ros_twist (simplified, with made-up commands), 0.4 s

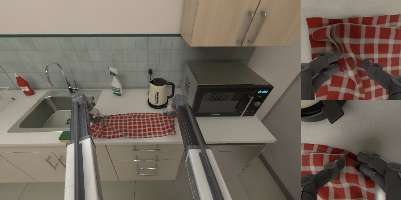R 777 -10 25, 32 22 -92, 17 -97 -17, 22, tips 0 -19 145, 12 18 147, -12 22 146. L 628 481 29, 17 -22 -96, 17 -95 25, 36, tips 0 27 146, 12 -26 147, -12 -26 147. Camera 46 15 763, 76 13 -63, 16 -99 0

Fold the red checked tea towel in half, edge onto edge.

right_twist: {linear: {x: 0.000, y: 0.000, z: 0.000}, angular: {x: 0.00, y: 0.00, z: 0.00}}
right_gripper: {position: 0.022}
right_thumb: {thumb_x: 0.000, thumb_y: 0.000, thumb_z: 0.000}
right_index: {index_x: 0.000, index_y: 0.000, index_z: 0.000}
right_middle: {middle_x: 0.000, middle_y: 0.000, middle_z: 0.000}
left_twist: {linear: {x: 0.002, y: -0.025, z: -0.001}, angular: {x: -0.04, y: 0.01, z: 0.00}}
left_gripper: {position: 0.036}
left_thumb: {thumb_x: 0.000, thumb_y: 0.000, thumb_z: 0.000}
left_index: {index_x: 0.000, index_y: 0.000, index_z: 0.000}
left_middle: {middle_x: 0.000, middle_y: 0.000, middle_z: 0.000}
